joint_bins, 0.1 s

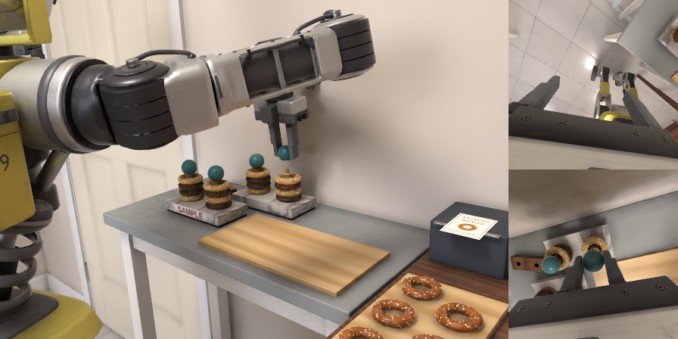R joints 104 45 -104 92 -87 83 -112, 511 -239 978, 13 -5 -99, -37 -93 0, 34. L joints -4 127 31 121 -46 90 -137, 300 269 1140, 0 0 -100, 0 -100 0, 110. Torso joints 399. Base. Camera -439 -580 1233, 88 39 -28, 39 -92 -6

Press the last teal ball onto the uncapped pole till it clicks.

126 128 127 128 127 126 128 0 128 128 128 128 128 128 128 255 128 128 128 128
